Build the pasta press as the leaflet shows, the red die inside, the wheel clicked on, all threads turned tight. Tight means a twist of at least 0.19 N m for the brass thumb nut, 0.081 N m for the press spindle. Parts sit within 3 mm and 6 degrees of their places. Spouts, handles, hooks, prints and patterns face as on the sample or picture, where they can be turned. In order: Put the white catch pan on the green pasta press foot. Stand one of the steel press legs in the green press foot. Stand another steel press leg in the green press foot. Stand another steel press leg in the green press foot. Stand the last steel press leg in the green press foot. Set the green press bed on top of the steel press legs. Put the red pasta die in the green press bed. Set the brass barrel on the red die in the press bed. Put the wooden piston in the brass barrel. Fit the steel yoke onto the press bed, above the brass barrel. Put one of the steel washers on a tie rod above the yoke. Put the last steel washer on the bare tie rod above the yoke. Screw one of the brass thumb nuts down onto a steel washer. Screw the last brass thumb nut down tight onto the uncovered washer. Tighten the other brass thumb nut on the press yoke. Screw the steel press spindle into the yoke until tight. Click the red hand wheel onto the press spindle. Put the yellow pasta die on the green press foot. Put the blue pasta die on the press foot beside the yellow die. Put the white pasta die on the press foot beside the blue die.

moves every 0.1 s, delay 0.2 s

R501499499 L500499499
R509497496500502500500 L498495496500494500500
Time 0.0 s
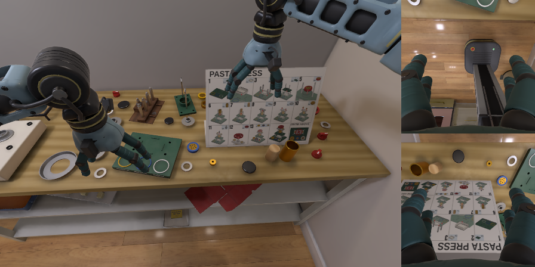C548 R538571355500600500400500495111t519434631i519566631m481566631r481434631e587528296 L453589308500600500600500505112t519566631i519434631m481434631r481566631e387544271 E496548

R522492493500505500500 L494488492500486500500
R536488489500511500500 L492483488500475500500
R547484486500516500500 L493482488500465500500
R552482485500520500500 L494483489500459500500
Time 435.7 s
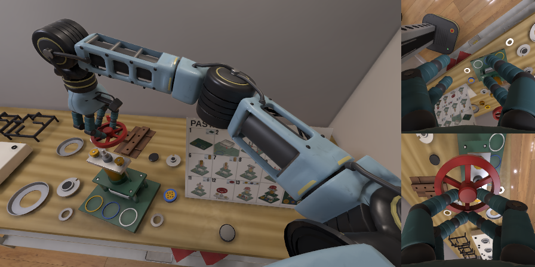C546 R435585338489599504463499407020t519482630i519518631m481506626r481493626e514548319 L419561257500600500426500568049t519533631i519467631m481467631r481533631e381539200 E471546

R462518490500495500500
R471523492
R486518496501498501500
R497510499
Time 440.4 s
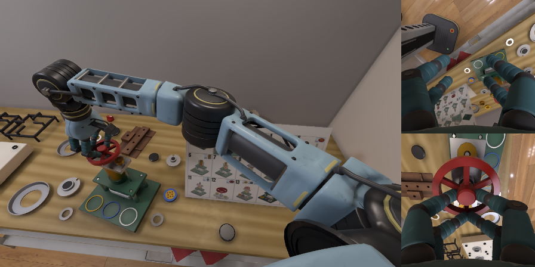C546 R426601334489599502471499404018t518481630i519515629m481505626r481494626e506554314 L419561258500600500427500568049t519533631i519467631m481467631r481533631e380539201 E471546

R503510501500503500500
R503507501500506500500
R503502502500507500500
R502496501500506500500
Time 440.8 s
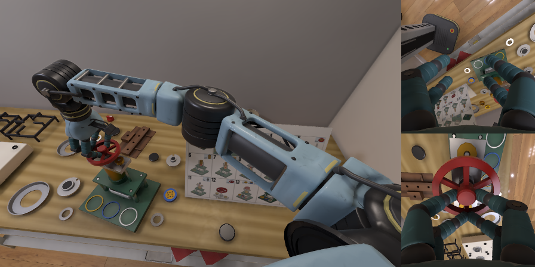C546 R426601334490599503468499405018t518481630i519515629m481505626r481494626e506554314 L419561258500600500426500568049t519533631i519467631m481467631r481533631e380539201 E471546

R503495501500504501500
hold
hold
Rt500520492i500470485m500485492r500515492
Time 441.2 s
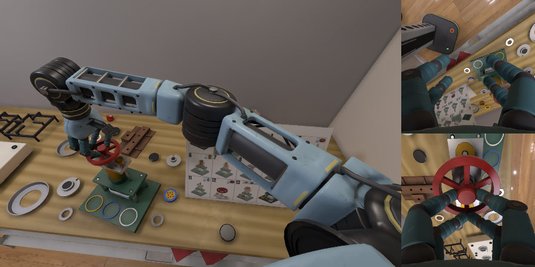C546 R426600334489599503463499407019t518481630i519516630m481505626r481494626e507554314 L419561257500600500427500568049t519533631i519467631m481467631r481533631e381539200 E471546

hold
Rt500519492i500472485m500487492r500513492
R502498499
R502497499t500518493i500473486m500488493r500512493
hold
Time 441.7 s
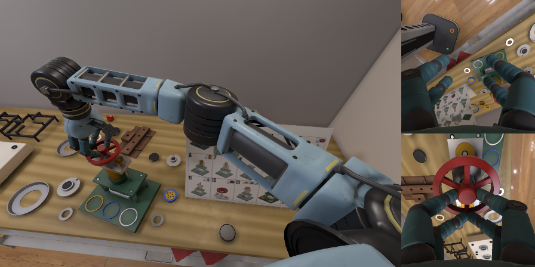C546 R426600334489599503463499407019t518481630i519516630m481505626r481494626e507554314 L419561257500600500426500568049t519533631i519467631m481467631r481533631e381539200 E471546

Rr500512494
hold
hold
hold
hold
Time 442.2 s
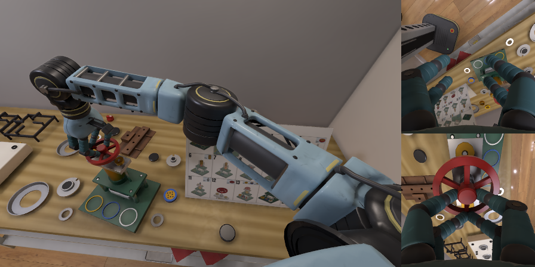C546 R426599334489599503463499407019t518481630i519516630m481505626r481494626e507554314 L419561257500600500426500568049t519533631i519467631m481467631r481533631e381539200 E471546

R503499500
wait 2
R503496500
R503493499
R503490499
R503489499
R503490498500495500500
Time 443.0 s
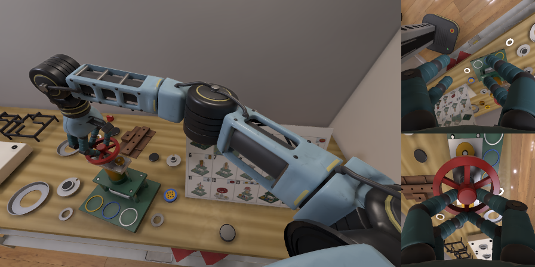C546 R427598334489599503463499407019t518481630i519516630m481505626r481494626e507553314 L419561257500600500426500568049t519533631i519467631m481467631r481533631e381539200 E471546

R502493498500490500500
R502497498
R501500498
R501502498500498500500
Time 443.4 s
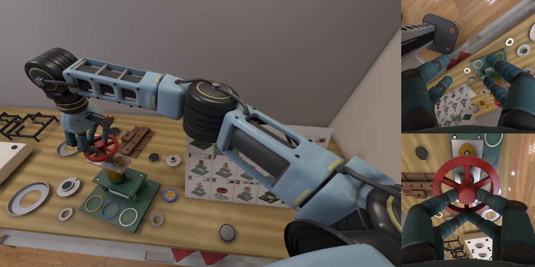C546 R427595333489599502470499405019t518481630i519516630m481505626r481494626e507552314 L419561257500600500427500568049t519533631i519467631m481467631r481533631e381539200 E471546

R502504499
R502504499
R503504499
R502503499
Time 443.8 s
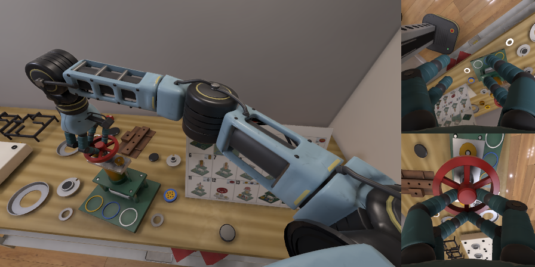C546 R427597333489599502472499404019t518481630i519516630m481505626r481494626e507552314 L419561257500600500426500568049t519533631i519467631m481467631r481533631e381539200 E471546

R502503499
hold
hold
R503500500
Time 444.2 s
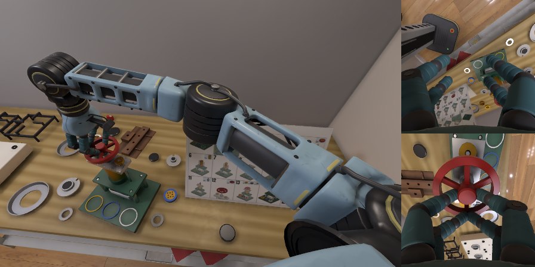C546 R426598333489599502472499404019t518481630i519516630m481505626r481494626e507553314 L419561257500600500426500568049t519533631i519467631m481467631r481533631e381539200 E471546

hold
hold
R503502499
R503505499
R503506499
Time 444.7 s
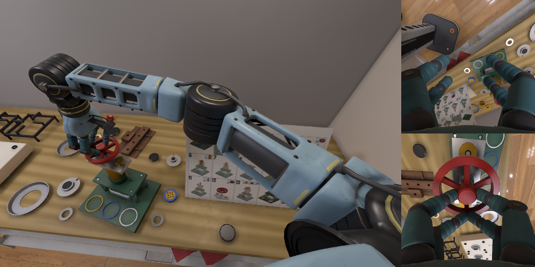C546 R427598333489599502472499404019t518481630i519516630m481505626r481494626e507553314 L419561257500600500427500568049t519533631i519467631m481467631r481533631e381539200 E471546

R503507499
R503507499
R503509499
R503511499
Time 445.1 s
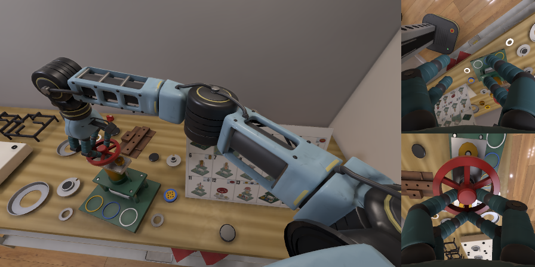C546 R427601333489599502472499404019t518481630i519516630m481505626r481494626e507554314 L419561257500600500427500568049t519533631i519467631m481467631r481533631e381539200 E471546

R503514500i501472486r500513493
R503514500t501519493i500473487m500487493
Rt501520492i500473486m500487492r500514492
hold
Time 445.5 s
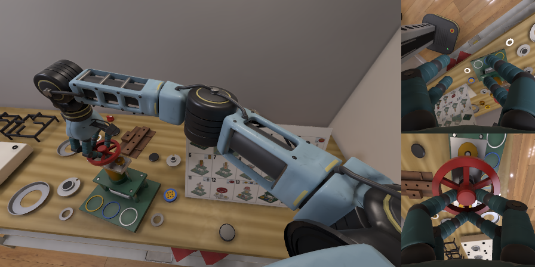C546 R426601334489599502472499404018t518481630i519515629m481505626r481494626e507555315 L419561257500600500426500568049t519533631i519467631m481467631r481533631e380539201 E471546

hold
R503512500499503499500t500521492i500471485m500485492r500515492
R503510501499505499500t500521491i500470484m500484491r500516491
R503503501500506499500t500522491
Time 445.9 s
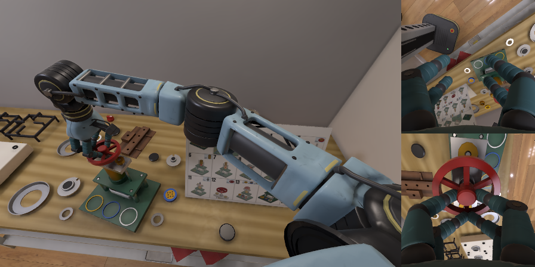C546 R426601334489599502471499404018t518481630i519515629m481505625r481495625e506555315 L419561258500600500427500568049t519533631i519467631m481467631r481533631e380539201 E471546

R503496501500505500500t501522491
R503495500
hold
R503496499
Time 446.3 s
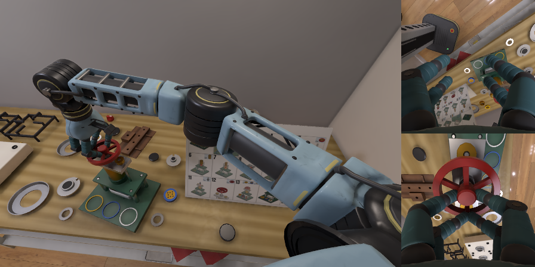C546 R427601334489599503467499406018t518481630i519516630m481505626r481495626e507554314 L419561257500600500426500568049t519533631i519467631m481467631r481533631e381539201 E471546

Rt501520492i500470484m500485492r500514492
Rt501519492i500471485m500486492r500513493
Rt500514495i500478490m500490495r500510495
Rt500505498i500492497m500496498r500504498
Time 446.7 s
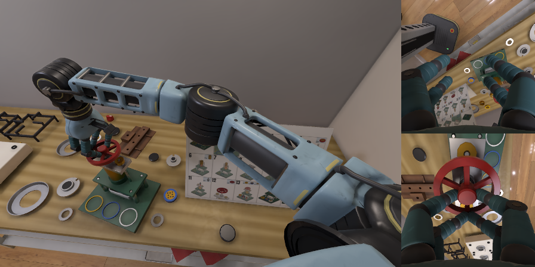C546 R427601333489599503466499406019t518481630i519516630m481505626r481494626e508554314 L419561257500600500426500568049t519533631i519467631m481467631r481533631e381539200 E471546

Rt500499500i500501500m500501500r500499500
Rt500497500i500503500m500503500r500497500
Rt500495500i500504500m500505500r500496500
hold
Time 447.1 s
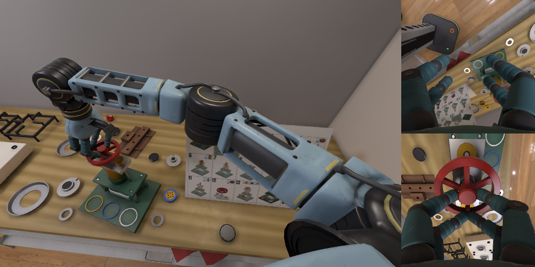C546 R427600334489599503466499406024t518479630i519519631m481507626r481492626e507554314 L419561257500600500426500568049t519533631i519467631m481467631r481533631e381539200 E471546

Rt500499500i500503500m500508502r500492502
Rt501500500i500503500m500510503r500489503
Rt501500501m500511504r500489504
R502500499i500502501m500509503r500491503
